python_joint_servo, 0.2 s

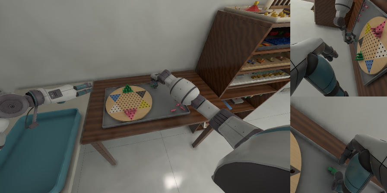R joints 49 41 -23 84 23 -52 31, 847 -448 30, 19 -4 -98, 96 -18 19, 9, tips 24 37 133, 27 79 135, 9 54 92. L joints 63 52 -42 115 80 -40 -67, 730 112 266, 72 -24 -66, 12 97 -22, 119, tips 21 14 152, 30 -130 154, 6 -130 154. Torso joints 481. Base. Camera 186 -36 685, 62 -30 -72, -44 -90 0
right.servo_j([0.856, 0.711, -0.408, 1.458, 0.404, -0.913, 0.533])
right.gripper.move(0.009)
right.move_thumb(0.024, 0.037, 0.133)
right.move_index(0.027, 0.079, 0.135)
right.move_middle(0.009, 0.054, 0.092)
left.servo_j([1.097, 0.899, -0.740, 1.999, 1.391, -0.693, -1.170])
left.gripper.move(0.119)
left.move_thumb(0.021, 0.014, 0.152)
left.move_index(0.030, -0.130, 0.154)
left.move_middle(0.006, -0.130, 0.154)
torso.move(0.481)
base.move(0.000, 0.000, 0.000)

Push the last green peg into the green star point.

right.servo_j([0.854, 0.693, -0.412, 1.435, 0.385, -0.892, 0.536])
right.move_thumb(0.025, 0.037, 0.133)
left.servo_j([1.097, 0.899, -0.740, 2.001, 1.389, -0.693, -1.167])
left.move_thumb(0.021, 0.013, 0.152)
